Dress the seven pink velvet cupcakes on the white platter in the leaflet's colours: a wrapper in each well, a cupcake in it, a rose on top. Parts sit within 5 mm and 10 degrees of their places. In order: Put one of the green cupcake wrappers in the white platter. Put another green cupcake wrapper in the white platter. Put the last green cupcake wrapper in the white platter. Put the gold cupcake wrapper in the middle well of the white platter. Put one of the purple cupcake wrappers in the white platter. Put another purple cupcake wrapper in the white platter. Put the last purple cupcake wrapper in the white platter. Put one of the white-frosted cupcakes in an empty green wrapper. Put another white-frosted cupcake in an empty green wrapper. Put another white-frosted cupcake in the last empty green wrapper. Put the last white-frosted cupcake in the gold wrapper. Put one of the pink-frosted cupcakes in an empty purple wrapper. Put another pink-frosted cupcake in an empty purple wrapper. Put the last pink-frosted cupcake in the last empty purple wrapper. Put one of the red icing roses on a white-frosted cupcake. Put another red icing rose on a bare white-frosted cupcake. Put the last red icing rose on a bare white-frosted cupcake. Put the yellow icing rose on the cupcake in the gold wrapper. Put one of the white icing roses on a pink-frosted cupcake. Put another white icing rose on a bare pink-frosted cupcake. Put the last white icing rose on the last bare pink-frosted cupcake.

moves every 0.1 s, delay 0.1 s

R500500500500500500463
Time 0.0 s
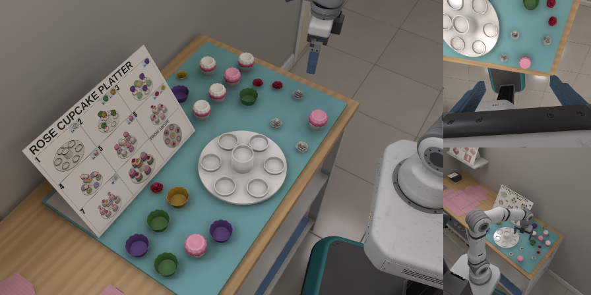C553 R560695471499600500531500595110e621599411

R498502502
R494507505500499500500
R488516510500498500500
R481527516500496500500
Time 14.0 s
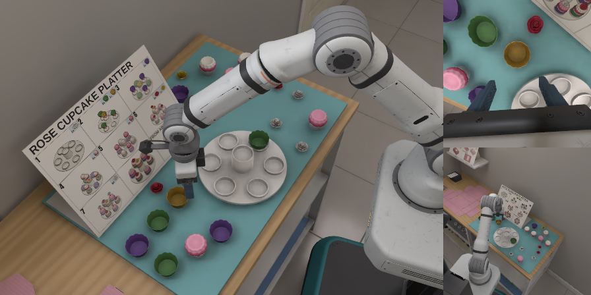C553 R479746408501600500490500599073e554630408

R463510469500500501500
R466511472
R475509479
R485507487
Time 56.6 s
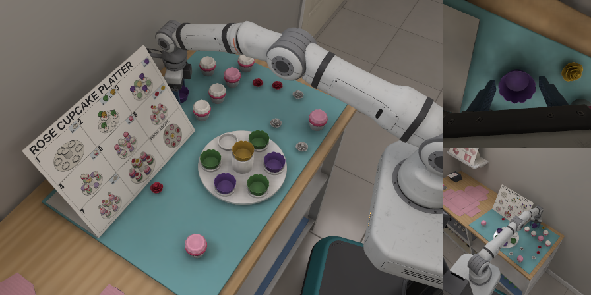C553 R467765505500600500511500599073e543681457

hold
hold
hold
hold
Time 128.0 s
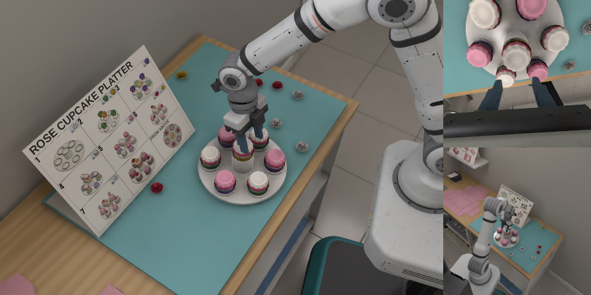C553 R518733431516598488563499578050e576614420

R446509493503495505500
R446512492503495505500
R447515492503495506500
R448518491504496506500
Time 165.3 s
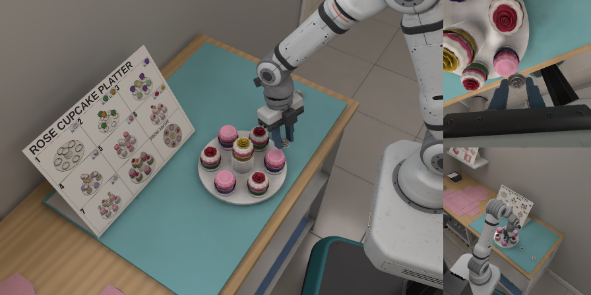C553 R541741437516597479581500559029e584611426

R494504496
hold
hold
hold
R499505500
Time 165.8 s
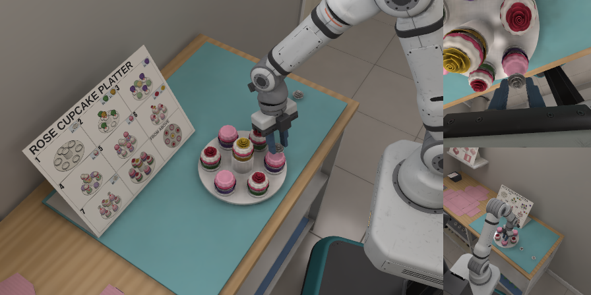C553 R539743435515597479581500558029e581612425

R498510500
R498512500
R499512500
R500509500
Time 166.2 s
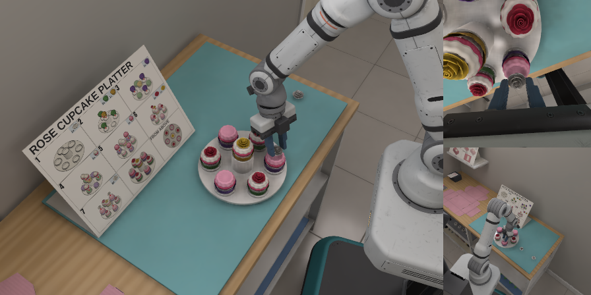C553 R538746435515596479581500558029e579614426

R500506500
R500504500
R501502500500500500515
hold
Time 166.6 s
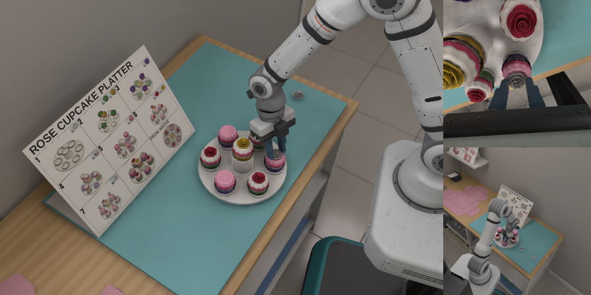C553 R538749435515597479581500558029e576615427

hold
hold
hold
R500500500
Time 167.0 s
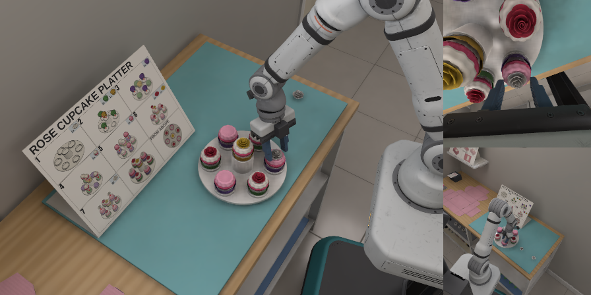C553 R538749435515597479581500558044e576615427

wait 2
R500493500
R501487501
R504485508
R507486518501500501506
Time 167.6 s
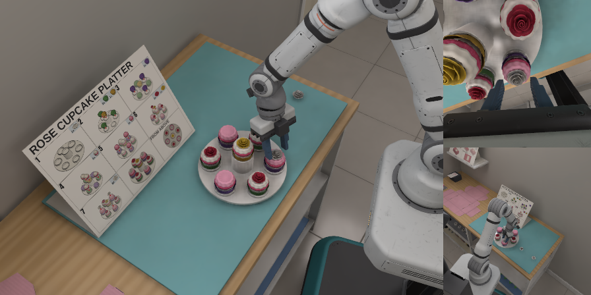C553 R538747435515597479581500558044e578614427

R512487532502500502500
R517488542503500502500
R519490548505500503500
R518492551506500503500
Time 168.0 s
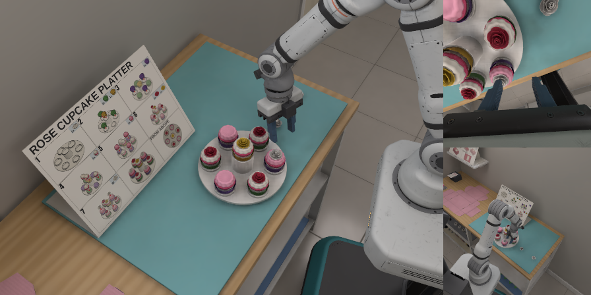C553 R543741448513597481581501558050e585611430

R517494552506500504500
R517497552507500504500
R516501553507500504500
R514506553507500504500
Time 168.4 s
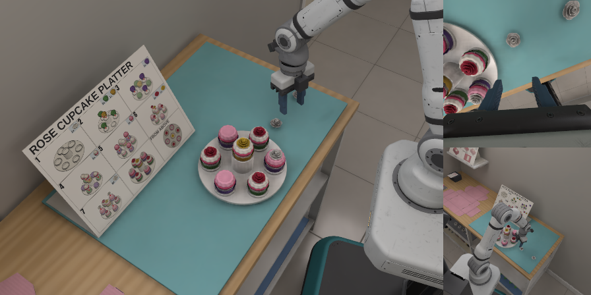C553 R551738470507599490581501558050e592610436

R513514551506500504500
R513520549505499503500
R514523545504500502500
R513523540503500501500
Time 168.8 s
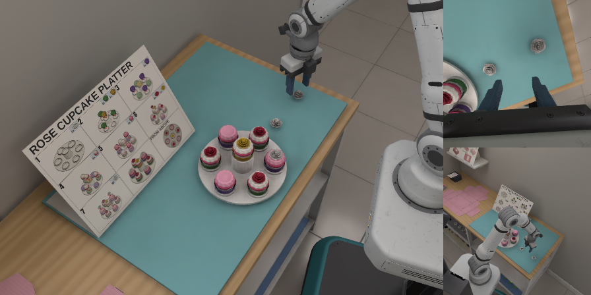C553 R557743492501600497581501558050e594614447

R510519530
R507513518
R504507508
hold
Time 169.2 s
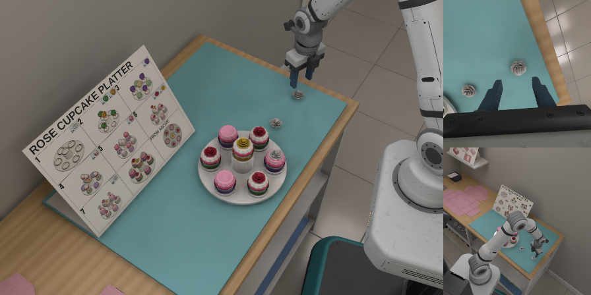C553 R561751506500600500581500558050e593620457

hold
hold
R499508500
R499517501
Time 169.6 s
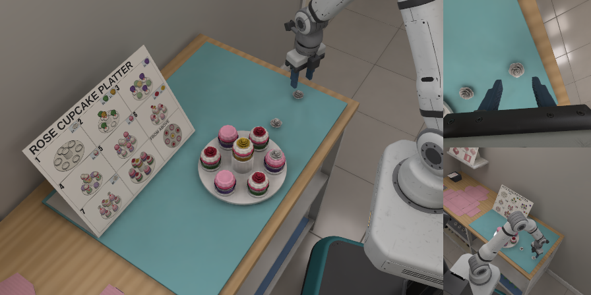C553 R561752506500600500581500558050e593621458

R499523501
R499524501
R499521500
R500517500
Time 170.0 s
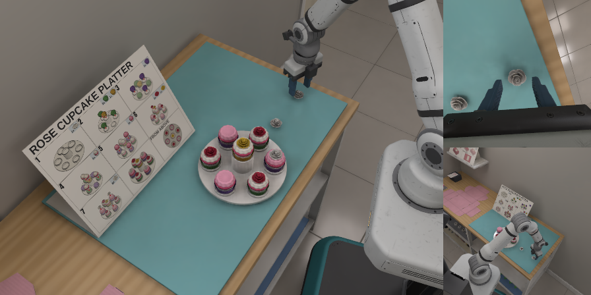C553 R561762507500600500581500558050e590626463

R500511500
R500505500
hold
hold
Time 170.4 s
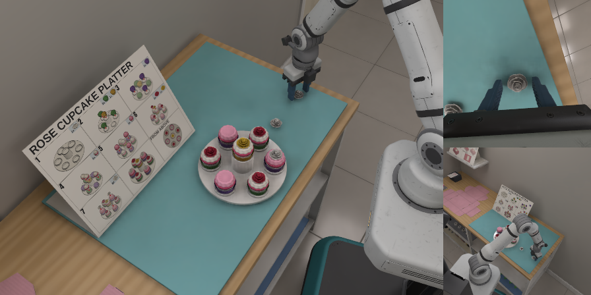C553 R561766507500600500581500558050e588629466

R500500500500500500477
hold
hold
hold
hold
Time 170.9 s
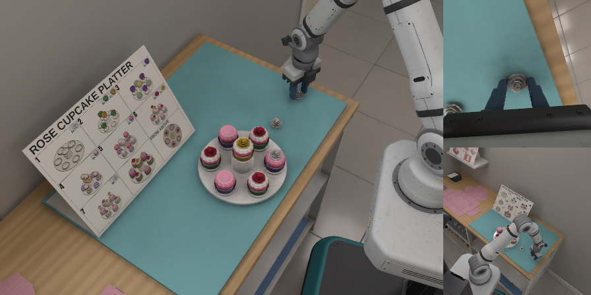C553 R561766507500600500581500558032e588629466

hold
R500500500500500501495
hold
R501500500500500500500
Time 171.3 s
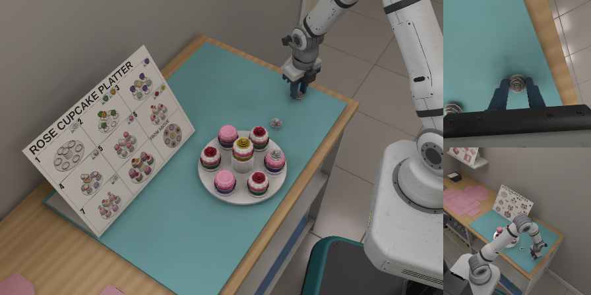C553 R561766507499600500581500558029e588629466

hold
hold
R500493500
R498486499
R492481493
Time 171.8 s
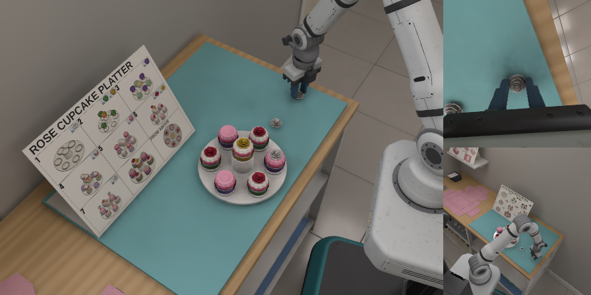C553 R561765507500600500581500558029e588628465

R483480486
R472480478
R465480472
R462482469
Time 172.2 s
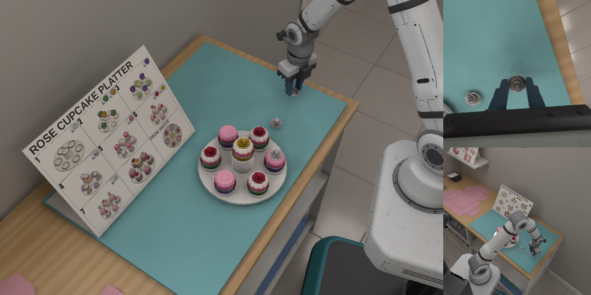C553 R554757501500600500581500558029e587623458

R462484468
R462485468
R463486467
R463487466
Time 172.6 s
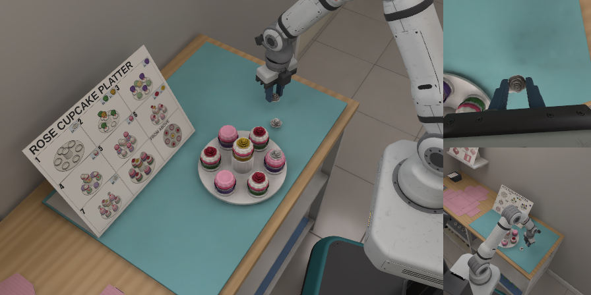C553 R537750487500600500581500558029e582620447

R463488465
R463490465
R463491465
R464493466
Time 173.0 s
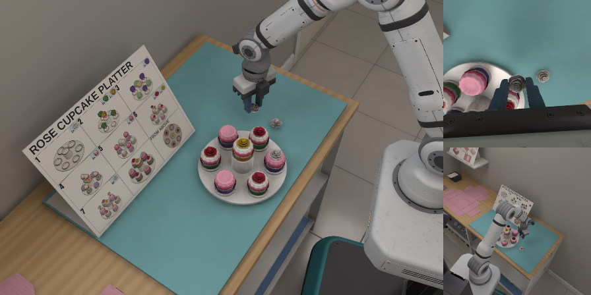C553 R521745472500600500581500558029e576619438

R467496469
R476499478500500500500
R485501487
R493501494
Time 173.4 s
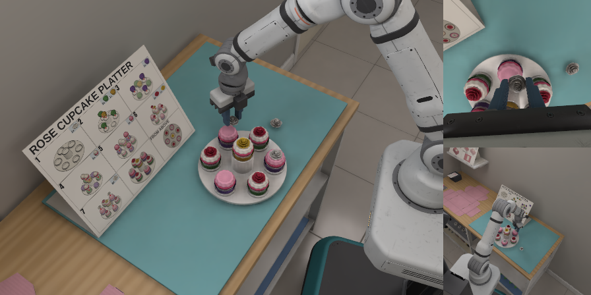C553 R508743459500600500581500558029e570621431

hold
hold
hold
hold
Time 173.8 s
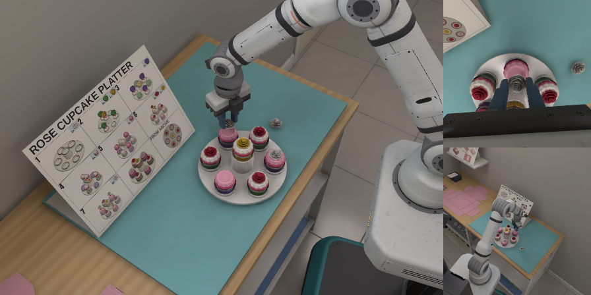C553 R506743457500600500581500558029e569621430

R500505500
R499510500
R499512500
R499511500
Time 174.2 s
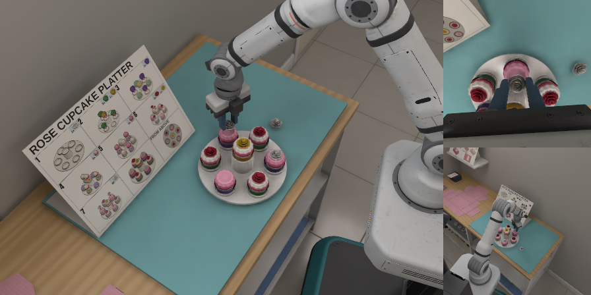C553 R506745457500600500581500558029e568623431

R500509500
R500507500
hold
R500501500500500500515
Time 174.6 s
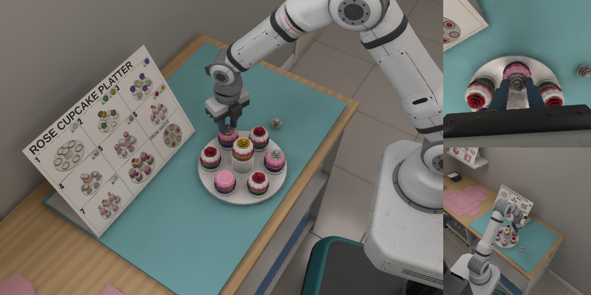C553 R505749457500600500581500558029e565625432

R500500500
hold
hold
hold
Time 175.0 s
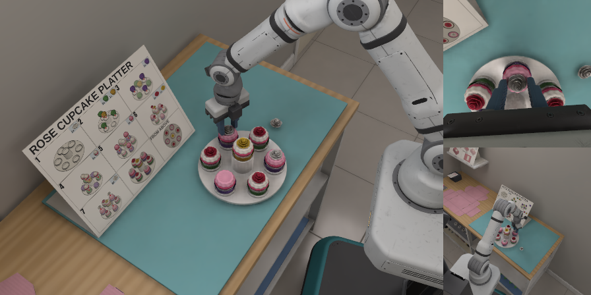C553 R505750457500600500581500558038e565625432

hold
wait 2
R500493500
R502485501
R510479506499499499500
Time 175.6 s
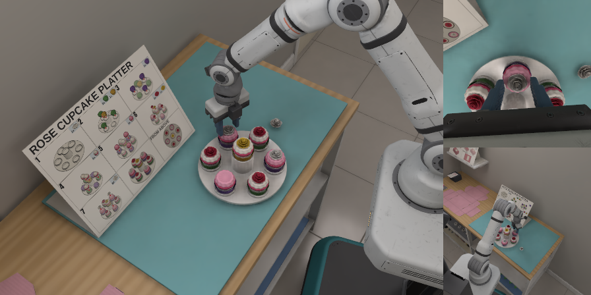C553 R505749457500600500581500558044e566624432

R520478512497497498506
R533482519495495496500
R542488524493493494500
R546501526491492493500
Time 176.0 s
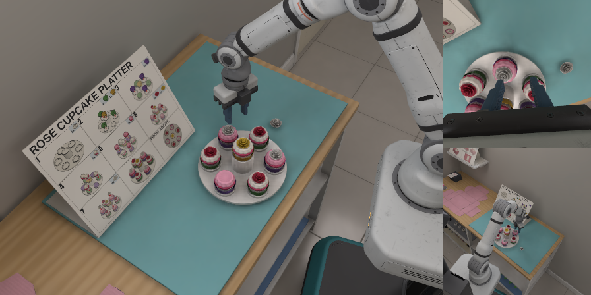C553 R514740462503600496579500562048e573619433

R546514525491492492500
R543523523492492492500
R538525521494493494500
R528521515497496496500
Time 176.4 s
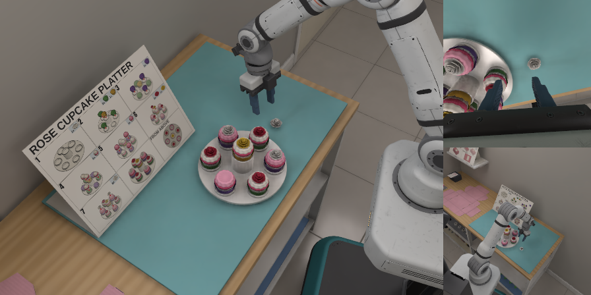C553 R533744473515598485571501571050e577621443

R517515509499498498500
R507507504
R502502501
hold
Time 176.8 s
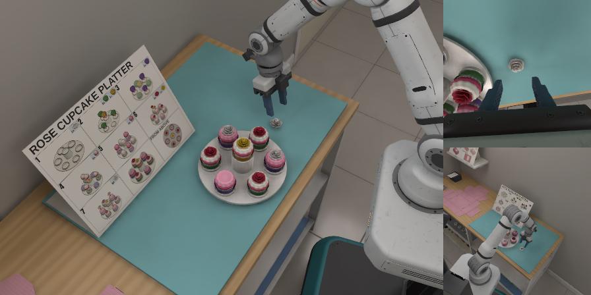C553 R541751478519597482567501574050e576624449

hold
R501508499
R502517497
R502523497
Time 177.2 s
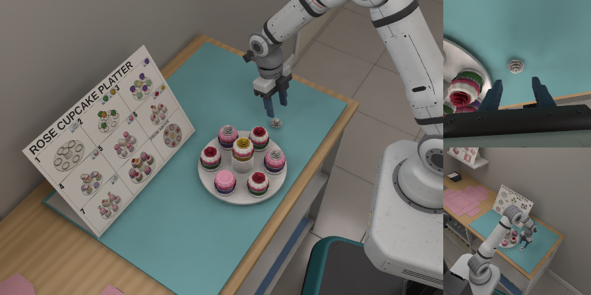C553 R542754478519597482568500574050e576625449

R502524497
R502522498
R501517499
R500510499
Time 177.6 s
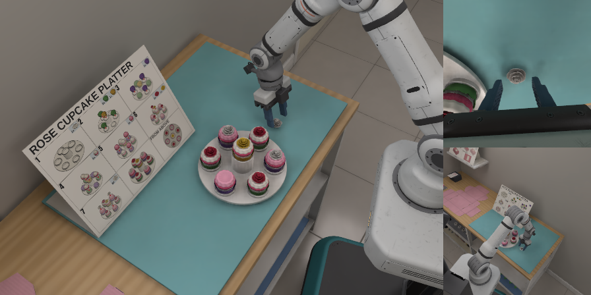C553 R542764477519597482568500574050e572630453

R500505499
R500502500
hold
hold
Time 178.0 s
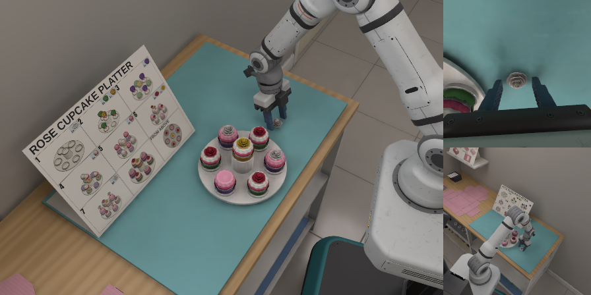C553 R542766477519597482568500574050e570632454

R500500500500500500477
hold
hold
hold
hold
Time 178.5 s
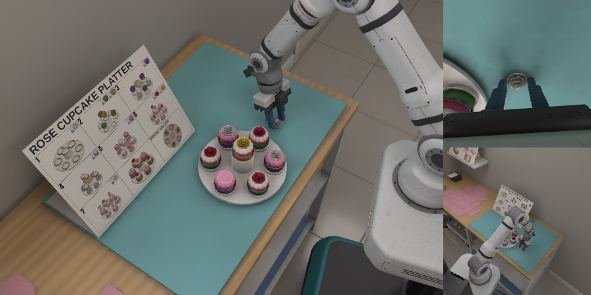C553 R542766477519597482568500574032e570632454

hold
hold
hold
R501492500500500500496
R500483499
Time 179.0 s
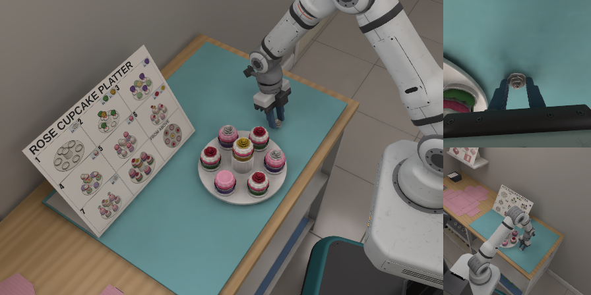C553 R542766477519597482568500574029e570632454

R498470494
R494460488
R488456480
R483457475
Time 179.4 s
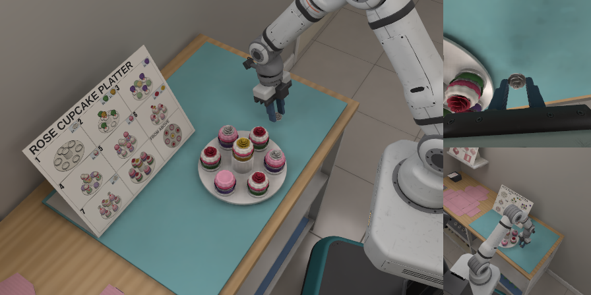C553 R541754474519597483568500574029e575625448

R479461471
R476465469
R474469467
R472472465500500500500
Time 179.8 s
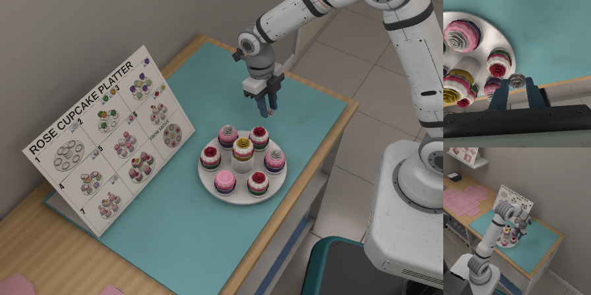C553 R532737462519597483567500574029e579617436

R470476463
R469482461
R468490460
R469499458
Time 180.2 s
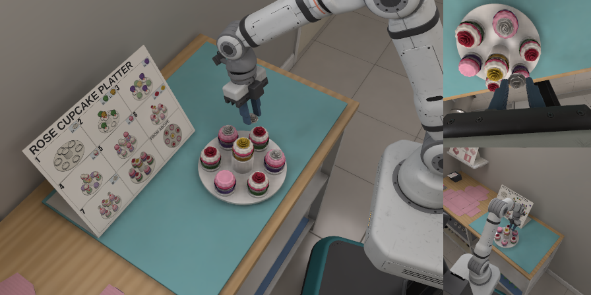C553 R520726445519597483567500574029e577614426

R472510458
R477520459
R483530464
R489534471
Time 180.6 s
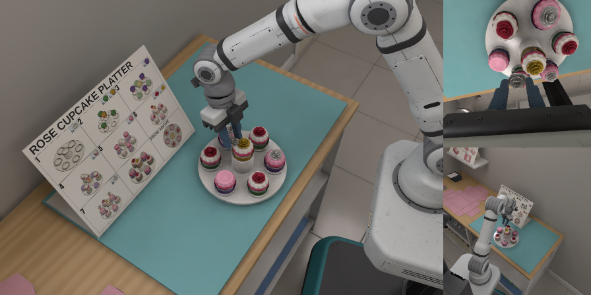C553 R508730427519597483567500574029e569618420

R495529482
R498520491
R500510496
hold
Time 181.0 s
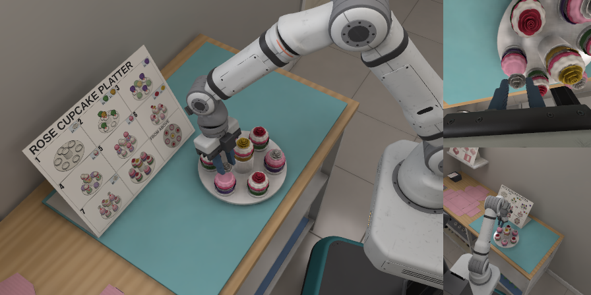C553 R505742418519597483567500574029e562624417

hold
hold
hold
R499505500
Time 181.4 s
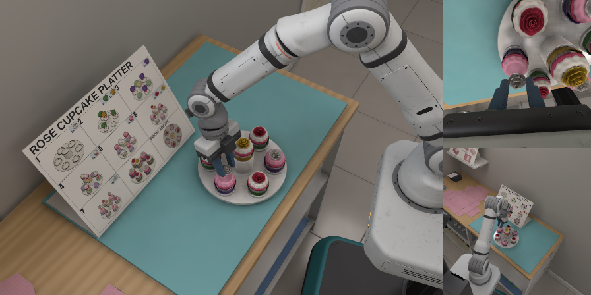C553 R505743418519597482567500574029e562624417

R498510500
R498512499
R499511499
R501509500
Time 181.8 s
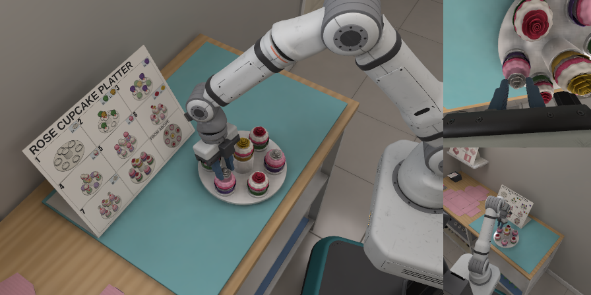C553 R504747418519597482567500574029e560626417

R501507500
R500504500
R500502500500500500515
hold
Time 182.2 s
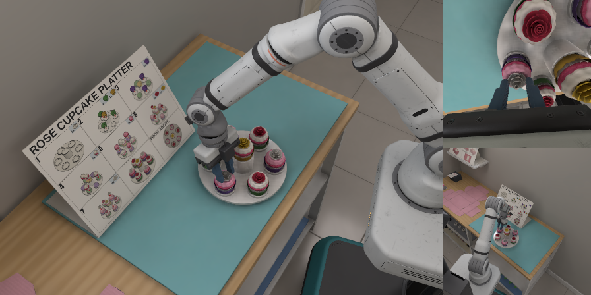C553 R504749418519597482567500574029e558627417

hold
hold
hold
hold
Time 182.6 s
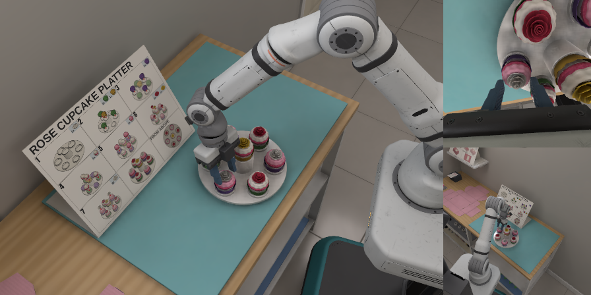C553 R504750418519597482567500574044e558627417

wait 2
R500493500
R501485500
R507476498501500501500
R514469496501501501536
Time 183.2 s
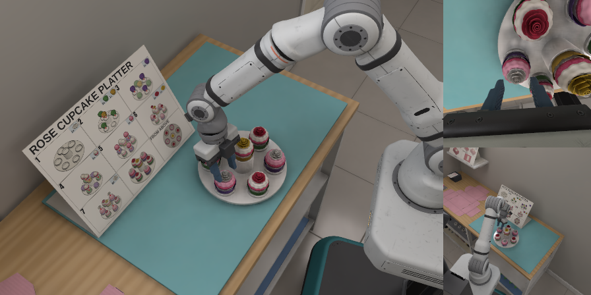C553 R505745418519597483567500574044e560626417

R520462495502501502500
R523458495503501503500
R524456495505501504500
R523456495505501505500
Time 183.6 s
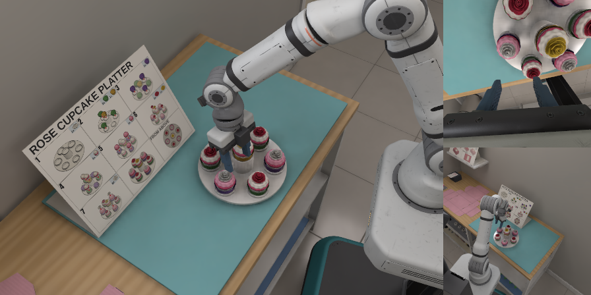C553 R513729416514598486569500573058e574615414

R525457493505502505500
R528460491505502505500
R533466488505502505500
R537473485505501504500
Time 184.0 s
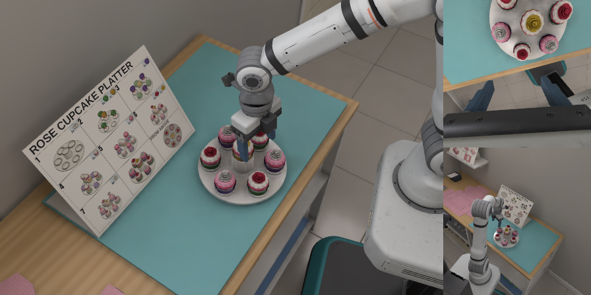C553 R525711412506600494570500571080e596604409

R539483483505501504500
R538492483503501503500
R529499488502501501500
R517503493
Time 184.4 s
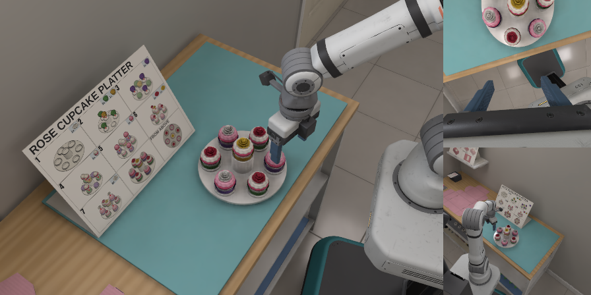C553 R541704406500600500572500570080e619599406

R506503496500500500500
hold
hold
hold
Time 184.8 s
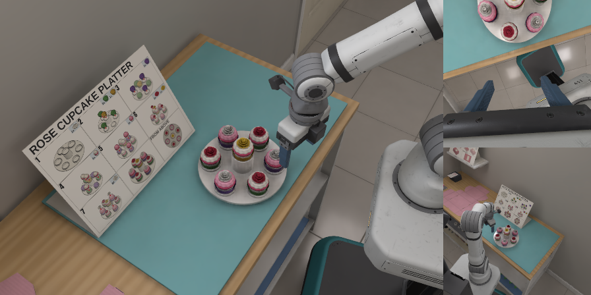C553 R544705404500600500572500570080e624599405

hold
hold
hold
hold
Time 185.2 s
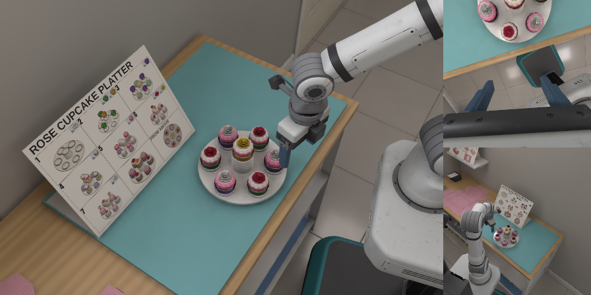C553 R544705404500600500572500570080e624599405

hold
hold
hold
hold
